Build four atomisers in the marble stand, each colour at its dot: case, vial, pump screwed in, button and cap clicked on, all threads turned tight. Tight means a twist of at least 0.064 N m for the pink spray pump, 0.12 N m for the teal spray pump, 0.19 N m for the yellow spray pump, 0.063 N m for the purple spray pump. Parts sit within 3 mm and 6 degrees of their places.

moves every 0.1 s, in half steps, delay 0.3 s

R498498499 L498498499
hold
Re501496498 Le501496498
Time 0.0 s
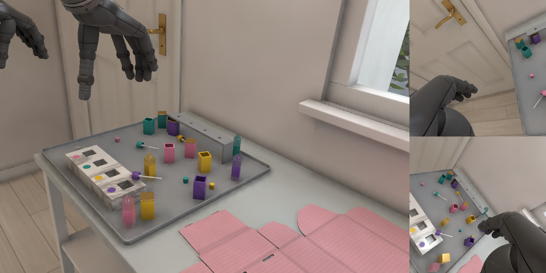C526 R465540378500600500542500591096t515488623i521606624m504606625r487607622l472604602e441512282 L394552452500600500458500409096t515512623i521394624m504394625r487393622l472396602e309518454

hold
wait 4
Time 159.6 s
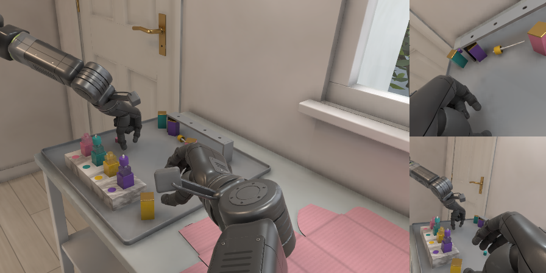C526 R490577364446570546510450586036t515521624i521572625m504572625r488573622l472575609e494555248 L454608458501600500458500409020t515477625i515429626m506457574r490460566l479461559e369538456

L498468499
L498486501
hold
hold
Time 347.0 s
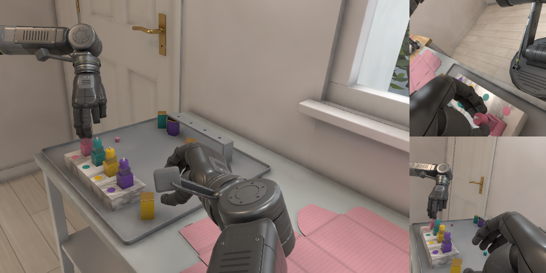C526 R490577364446570546510450586036t515521624i521572625m504572625r488573622l472575609e494555248 L431592439500600500474500597015t515469624i524439625m506438625r490457556l478458551e352545458

hold
Li500498500m500498500r500501502l500501502
Lr500503504l500501503
Lm500499500r500502506l501502506
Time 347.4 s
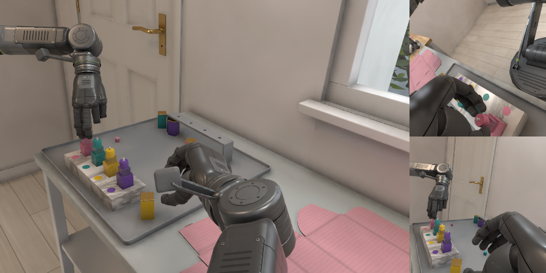C526 R490577364446570546510450586036t515521624i521572625m504572625r488573622l472575609e494555248 L431592439500600500474500597021t515472624i524436625m506435625r490457556l478458551e352545458

Lt500501501i500499501r500501504l500501504
Ll500500503
L498498501r500500502l500500502
L496496501r500500502
L496496501500498500500r500500502
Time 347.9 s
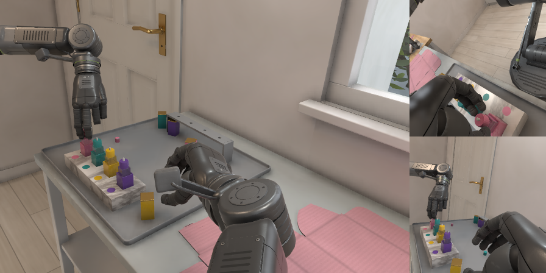C526 R490577365446570546510450586036t515521624i521572625m504572625r488573622l472575609e494555248 L431592439500600500474500597024t515472624i524434625m506433625r490460562l478460556e352545458

L498496501500492500500r500500502l501500501
L498498501500470500500r500500502e473492499
L498500501500438500500l500501501
L496498501500410500500l500501501
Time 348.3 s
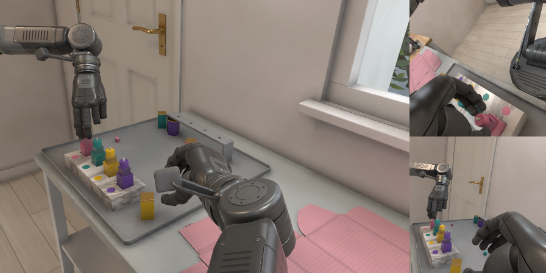C526 R490577365446570546510450586036t515521624i521572625m504572625r488573622l472575609e494555248 L431592439500600500473500596025t515473625i524434626m506433625r490460564l478460558e352545458

L496498499500394500500e416486489
L498498499499392498500
L499496498499398498500
L499498498499406498500
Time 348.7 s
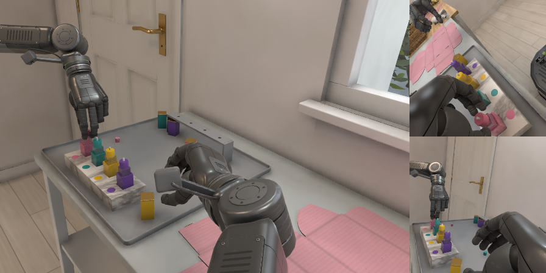C526 R490577364446570546510450586036t515521624i521572625m504572625r488573622l472575609e494555248 L431592439499600500435499576025t515473625i524434626m506433625r490460566l479461560e343544457

L499496498500410500500
L499498498500410500500
L498498499500408500500
L500498500500402500500e536520509
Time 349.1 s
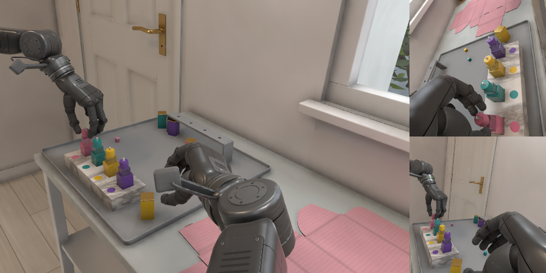C526 R490577365446570546510450586036t515521624i521572625m504572625r488573622l472575609e494555248 L431592439500600500402500521025t515473625i524434626m506433625r490460566l479461560e331541455

L500498500502394499500
L501498502502386499500
L501496502502382499500t500497500i500504500m500502500e609496515
L500496500500386500500t500494500i500506500m500505500
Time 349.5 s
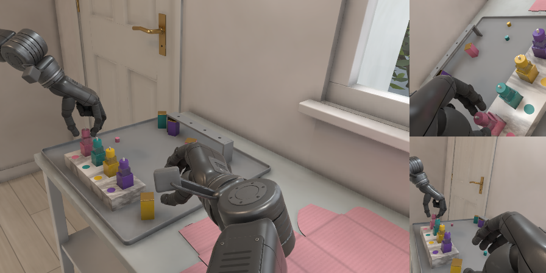C526 R490577364446570546510450586036t515521624i521572625m504572625r488573622l472575609e494555248 L430592439499600500408499460025t515473625i524434626m506433625r490460566l479461560e332541455

L499498498502398499500m500505500e614484499
L498498499502428501500t500499500m500501500e580480498
L498498501501460502500t500493498i499505499m500503499r500500499l500500499
L496500501499488502500t501487496i498508498m500505498r500500497l501500497e514488498
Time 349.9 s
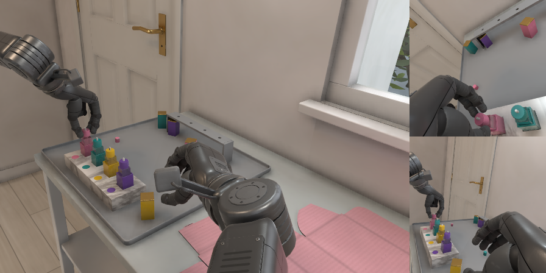C526 R490577364446570546510450586036t515521624i521572625m504572625r488573622l472575609e495555248 L431592439501600499460500408017t515469625i524438626m506437625r490460566l479461560e350543458

L498498501500506500500t501492497i499505498m500503498
L496498501500538500500t501492498i499505498m500503499r500500497l501499497
L498500499500572500500t501493498r500500497l501500497
L496498501498600501500t502490497i499506498m500504498r500500497l500500498
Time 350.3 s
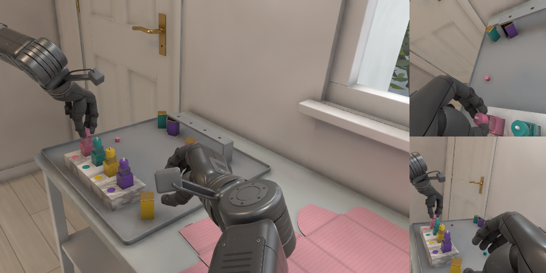C526 R490577364446570546510450586036t515521624i521572625m504572625r488573622l472575609e494555248 L431592439500600500484500401012t515467624i524440626m506439625r490460564l479461558e361540457

L496498501500612500500t502487496i499507498m500505498r500500497l500500498
L496498501500616500500t501486496i499508497r500499497l500500498
L498498499499612498500m500505498l500499498
L498498501499604498500t500487496r500499498l500499498
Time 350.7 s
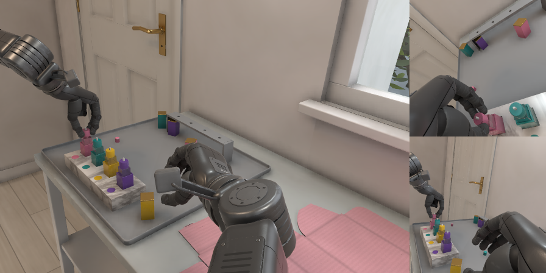C526 R490577364446570547510450586036t515521624i521572625m504572625r488573622l472575609e494555248 L431592439499600500440499420012t515467624i524441625m506439624r490460560l479461555e349540458

L500498500499596498500t500488496i498507498
L501498502499592498500t500490497i498506498m500504498r499499499l500499499
L501498502498592499500t500491497r499499499
L498498501498592499500m500503499l500499499
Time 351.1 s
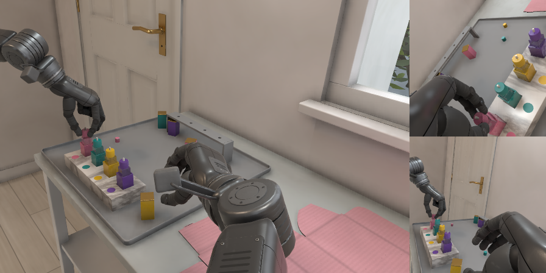C526 R490577364446570547510450586036t515521624i521572625m504572625r488573622l472575609e494555248 L431592439499600500402499480011t516466624i525441625m506439624r490459557l479460552e332542455

L500498500499598498500i499506498r500499499e542524510
L500498500499608498500t500489497m500504499r500498499
L499498498499614498500
L499498498500610500500i498506498
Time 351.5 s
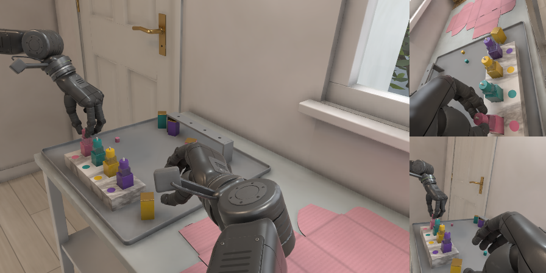C526 R490577365446570546510450586036t515521624i521572625m504572625r488573622l472575609e494555248 L431592439499600500408499539012t515467624i524441625m506439624r490458556l478459551e332543455

L499498498500592500500t500493498i499504499m500503499
L498498499500558500500t500499500i500501500m500501500r500501500
L498498499500526500500t500501500i500499500m500499500
L496498499500504500500t500501500i500499500m500498500
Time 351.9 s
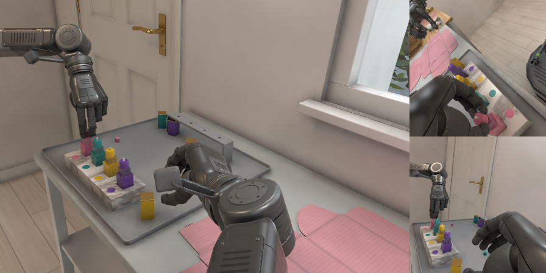C526 R490577365446570546510450586036t515521624i521572625m504572625r488573622l472575609e494555248 L431592439500600500456500590011t515466624i524441625m506439625r490457556l478458551e345548458

L498498499500482500500t500502500i500498500m500497500
L498498499502448501500t500502500i500498500m500497500
L498500501502416501500t500503500i500497500m500497500e424488495
L496498501502394499500m500499500
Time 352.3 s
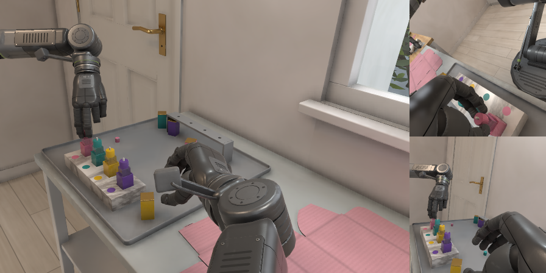C526 R490577364446570546510450586036t515521624i521572625m504572625r488573622l472575609e494555248 L431592439500600499472501596015t516468624i525439626m506437625r490458556l478458551e352549458

L496498501499388498500i500498500l500500501
L498496499499392498500t500501500i500497500m500499500r500501502l500501501
L499498498499400498500t500501500i499498500r500502506l501502505
L501498498499404498500r500501505l500501503
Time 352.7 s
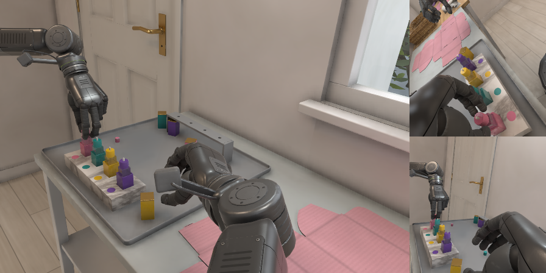C526 R490577365446570546510450586036t515521624i521572625m504572625r488573622l472575609e494555248 L431592439499600501432499573021t515471624i525436626m506435625r490458556l478458551e340547457

L499498498499408498500t500501500l501501505
L499498498500406500500r500500502l501501504
L498498499500400500500r500500502l501501504
L500496500500396500500r500500502l500500502
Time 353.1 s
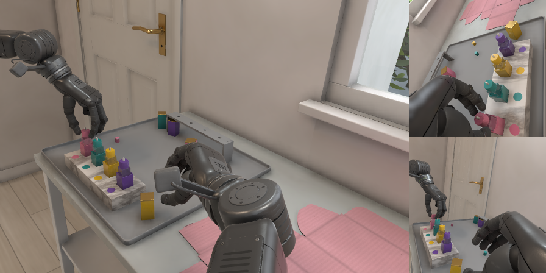C526 R490577365446570546510450586036t515521624i521572625m504572625r488573622l472575609e494555248 L431592439500600500400500507023t515472624i524434626m506434625r490459561l478460555e330545455

L500496500500390500500r500500502e587498514
L500498500500384500500t500498500i500503500m500501500r500501503l500500501
L500498500502386499500t500495500i500506500m500504500
L500498500502396501500m500504500r500500501e616498502
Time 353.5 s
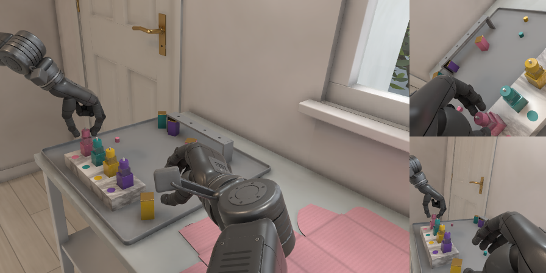C526 R490577365446570546510450586036t515521624i521572625m504572625r488573622l472575609e494555248 L430592439500600499417500445024t515473624i524434626m506434625r490459564l479461559e335545456

L500498500501426502500t500496500m500505500e586484498
L498498501501456502500t500495499i500504499m500502500
L496498501501482502500t501487495i499508497m500505497r500500498l500499498e520486499
Lt502482493i498509496m500507496r500500497l501500497
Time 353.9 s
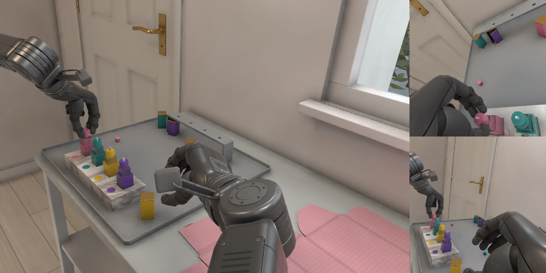C526 R490577365446570546510450586036t515521624i521572625m504572625r488573622l472575609e494555248 L431592439501600500473500404016t515469624i524439626m506437625r490460566l479461560e355546458

Lt502485495i498508497r500500497l501499497
Lt502483494i498509497m500508497r500500497l501499497
Lt502481493i498510496m499509496r500500497
L498498499500502500500t502480492i498511496r500500497l500500498
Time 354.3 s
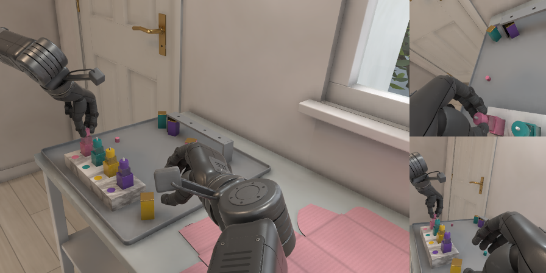C526 R490577364446570547510450586036t515521624i521572625m504572625r488573622l472575609e494555248 L431592439500600500485500401011t515466623i524441625m506439624r490460564l479461557e361543458

L498498499500506500500m500510496r500500497l500500498e492490502
L496498501500522500500t503480492l500500498e476486502
L496498501500552500500r500499497l500499498
L496500501500582500500
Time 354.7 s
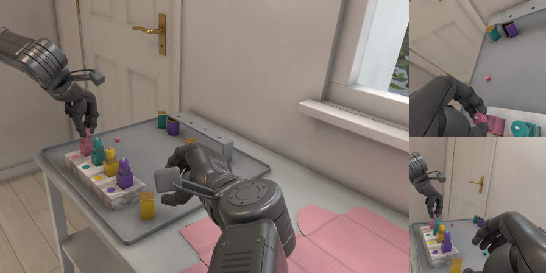C526 R490577364446570546510450586036t515521624i521572625m504572625r488573622l472575609e494555248 L431592439500600500484500401010t515465623i523441625m505439624r490460560l479460554e361543458

L496498499498606501500t502482494i498510497m499509496l500499498e389500494
L496498499498614501500t501483494r499499499
L498498501499614498500t501484495i498509497m500508497
L498500501499608496500t501486495i499508497m500507497r500498499
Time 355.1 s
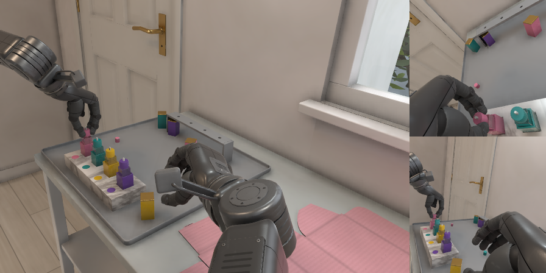C526 R490577364446570547510450586036t515521624i521572625m504572625r488573622l472575609e494555248 L431592439500600500449500414010t516465623i524441625m506439624r490459557l479459552e352541458

L498498501499600498500t500488496m500505498
L499498502499594498500t500489496i499506498
L501498502499592498500e496498499
L500498500498592499500
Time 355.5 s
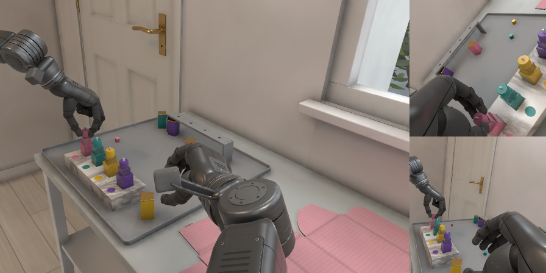C526 R490577364446570547510450586036t515521624i521572625m504572625r488573622l472575609e494555248 L431592439499600500407499463011t516466624i524441625m506439624r490458556l478458551e333542456

L500498500498592499500t501486495i498507497m500506497
L500498500498600501500t501484494i498508497m500507497e546534511
L500498500500612500500t501483494i498509497
L499498498499614498500t501481493i498510496m500508496
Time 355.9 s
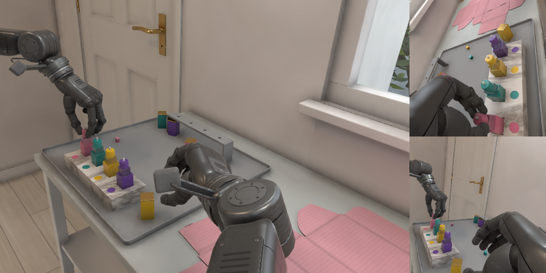C526 R490577364446570546510450586036t515521624i521572625m504572625r488573622l472575609e495555248 L431592439499600500405499531011t516466624i524441625m506439624r490457556l478458551e331542455

L499498498499606498500t501483494i498509497m500508497
L498498499500578500500t500492498i499504499m500503499
L498498499500546500500t500501500i500499500m500499500
L498498499502514499500i500499500m500499500
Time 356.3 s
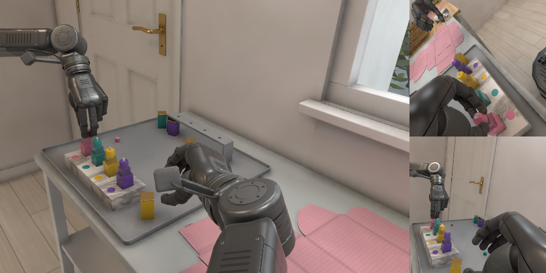C526 R490577365446570546510450586036t515521624i521572625m504572625r488573622l472575609e494555248 L431592439500600500448500585010t516466623i523441625m506439624r490457556l478458551e343548457

L498498501502496499500t500501500i500498500m500498500
L498498501502468501500t500502500i500498500m500498500e471490499
L498498501501436502500t500503500i500497500m500497500
L496498501500406500500
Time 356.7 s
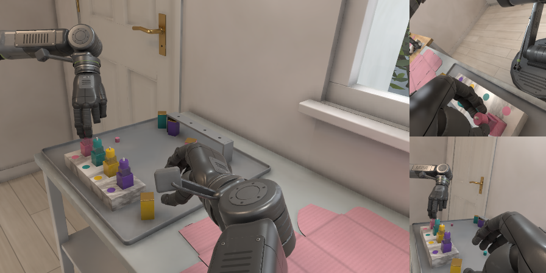C526 R490577365446570546510450586036t515521624i521572625m504572625r488573622l472575609e494555248 L431592439500600500473501596014t516468624i523439625m506438625r490457556l478458551e352549458

L496498499499388498500t500501500i500499500m500500499
L498498499499388498500t500501500i500498500m501500500r500502504l500501503e422482487
L499498498499396498500t500501500i500498500m500499501
L499498498500406500500t500502500i500498500r500502507l500502506
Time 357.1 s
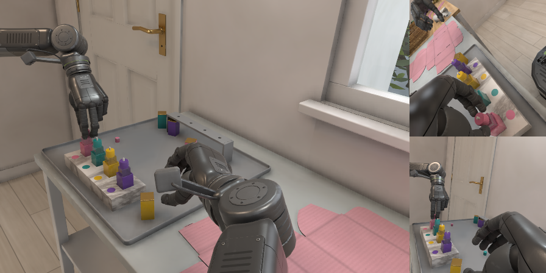C526 R490577364446570546510450586036t515521624i521572625m504572625r488573622l472575609e494555248 L431592439499600500434499575020t516471624i523436625m506435625r490457556l478458551e343548457

L499496498500406500500
L499496498500406500500r500500504l500500503
L499498498499404498500t500501501r500500502l501500502
L500498500500400500500r500500502
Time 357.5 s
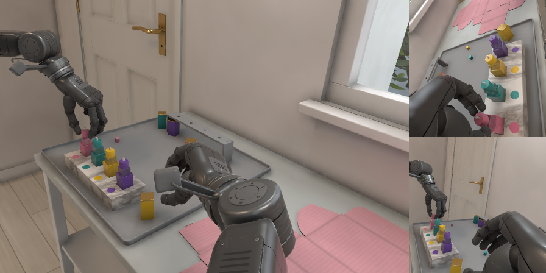C526 R490577365446570546510450586036t515521624i521572625m504572625r488573622l472575609e495555248 L431592439499600500401499517023t515472624i524434625m506434625r490460562l478460556e331545455

L500498500502392499500
L500498500502386499500l500500501
L500498500502382499500t500495500i500503500m501504500
L500496500500390500500t500494500i500505500m501505500e616502507
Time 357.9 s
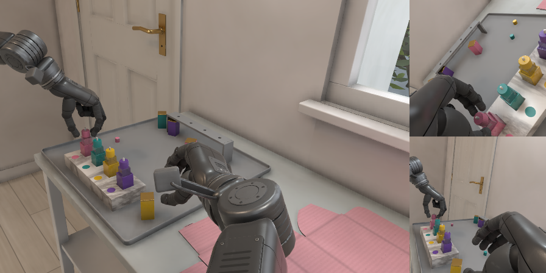C526 R490577365446570546510450586036t515521624i521572625m504572625r488573622l472575609e495555248 L431592439500600499411499454024t515473625i524434625m506434625r490460565l479461558e333544456

L500496500501406502500t500494500m500505500e605492499
L498498501501438502500t500496499i500502500m500502500
L496498501501470502500t501487496i499505499m499505498r500500498l500500499
L496500501501494502500t502480493i499508497m499509496r500500497l501500497
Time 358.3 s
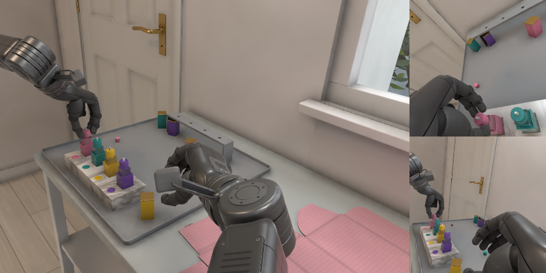C526 R490577365446570546510450586036t515521624i521572625m504572625r488573622l472575609e495555248 L431592439501600499465500406016t515469625i524438625m507438625r490460566l479461559e352546458

L496498499501516502500t502483494
L498500499500548500500i499508497m500509496r500500497l501499497
L498498501500580500500t502485495r500500497e416490502
L496498501498604501500t501486495l500500498
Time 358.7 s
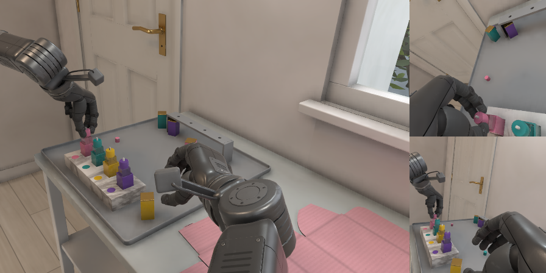C526 R490577364446570546510450586036t515521624i521572625m504572625r488573622l472575609e494555248 L431592439500600500483500401011t515465624i524439625m506439625r491460563l479461557e361545458

L496498501500614500500r499500497l500500498
L496498501499616498500m500507497l500500498
L498498501499610498500r500499497l500499498
L498498501498604499500t500486496r500499498l500499498e441494487
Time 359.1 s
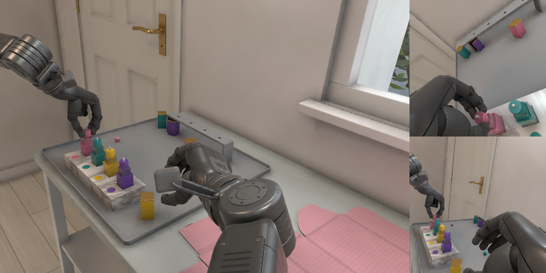C526 R490577364446570547510450586036t515521624i521572625m504572625r488573622l472575609e494555248 L431592439499600500435499424011t516465624i524439625m506440625r491460560l479460554e348544458

L500498500498596499500
L500498500499594498500r500499499l500499499
L500498500499594498500t499487496i499507498m500506498
L500498500499594498500t499489496i499505498m500505498r500499499
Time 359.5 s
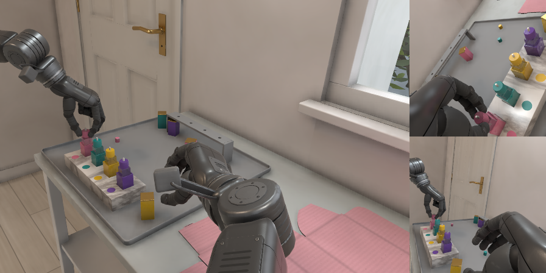C526 R490577365446570547510450586036t515521624i521572625m504572625r488573622l472575609e494555248 L430592439499600500403499477011t516466624i524439625m506440625r490459557l479459552e331544455

L500498500498602499500t499490497i499505499r499499499
L499498498499612498500t499491497m500505498
L499498498499614498500t499490497
L499498498500606500500t499491498i499504499m500504499r500499500
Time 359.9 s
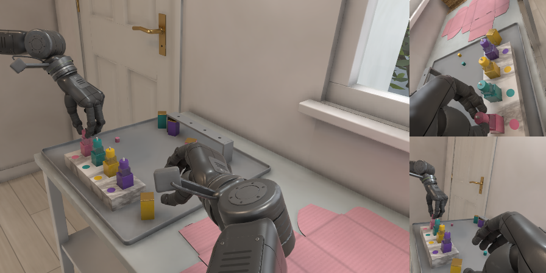C526 R490577365446570546510450586036t515521624i521572625m504572625r488573622l472575609e494555248 L431592439499600500411499545012t516466624i524439625m506440625r490458556l478458551e332545455

L498498499500578500500t500496499i500502499m500502499
L498498499500546500500t501500500i500499500m500500499r500501500
L498498499500516500500t500501500m500499500r500501500
L498498499500496500500t500501500i500498500m500498500
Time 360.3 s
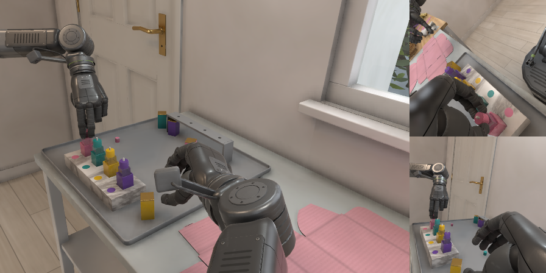C526 R490577365446570546510450586036t515521624i521572625m504572625r488573622l472575609e494555248 L431592439500600500461500592012t515467625i524439625m506439625r490457556l478458551e347548458

L498498499502468499500t499502500i500497500m500497500
L498500501502434501500t499503500i500496500m500496500e442490499
L496498501500406500500t500503499
L496498501500388500500
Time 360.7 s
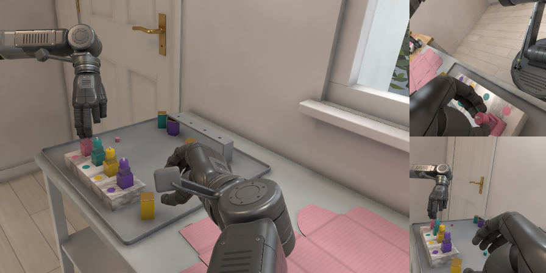C526 R490577364446570546510450586036t515521624i521572625m504572625r488573622l472575609e494555248 L431592439500600499470501596016t516469625i524437625m506438625r490458556l478458551e352549458

L498496499499390498500t500502500r500502502l500500502
L499496498499398498500r500501506l501502505e445480488
L499498498499404498500r500501505l500501503
L499498498500406500500m500499500l501502505
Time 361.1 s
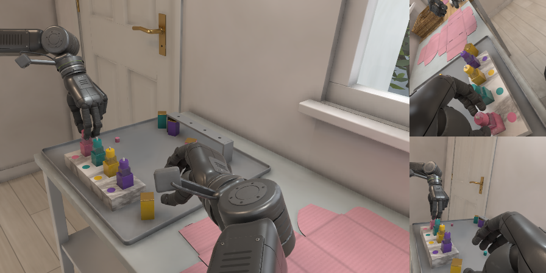C526 R490577365446570546510450586036t515521624i521572625m504572625r488573622l472575609e494555248 L431592439499600500420499560023t516472624i524434625m506434625r490458556l478458551e338547457

L498498499500406500500r500500502
L499496498500404500500r500500502
L500498500500398500500r500500502l500500502
L500498500502392499500r500500502
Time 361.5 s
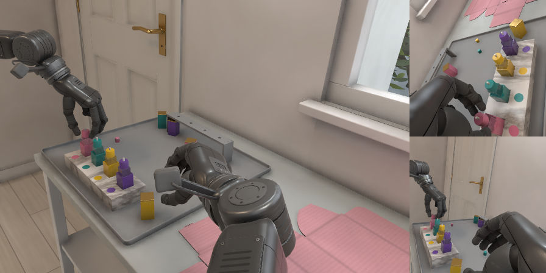C526 R490577365446570546510450586036t515521624i521572625m504572625r488573622l472575609e494555248 L431592439499600500400499501024t516473625i524434625m506434625r490460562l479460557e330544455

L500498500502386499500r500500502
L500498500502384499500t499495500i500504500m500504500r500500502
L500498500500388500500i500505500m500505500
L498498501501406502500t500495500i500505500m500505500e603492500
